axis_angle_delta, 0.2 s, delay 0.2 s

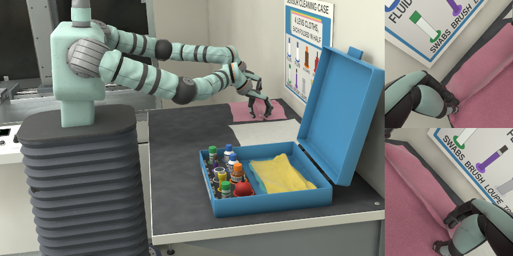R 650 -14 13, 4 0 -100, 99 -11 4, 33, tips 12 16 104, 18 61 105, 4 63 105. L 685 167 38, 5 -1 -100, -99 11 -5, 0, tips 10 -34 105, 17 -40 105, 2 -41 105. Base. Camera 147 -1644 591, 14 93 -34, 98 -17 -7

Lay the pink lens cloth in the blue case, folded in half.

right position: 0.6 -0.1 -0.2; rotation: 0.07 -0.90 -0.42 0.9; gripper: 0.0; thumb: 0.2 2.3 -0.6; index: 0.0 -1.5 -0.3; middle: 0.0 -1.1 -0.2
left position: 0.1 0.0 -0.1; thumb: 0.5 -2.3 -1.0; index: -0.2 1.4 -0.7; middle: 0.2 0.7 -0.4
base: 0.0 0.0 0.0
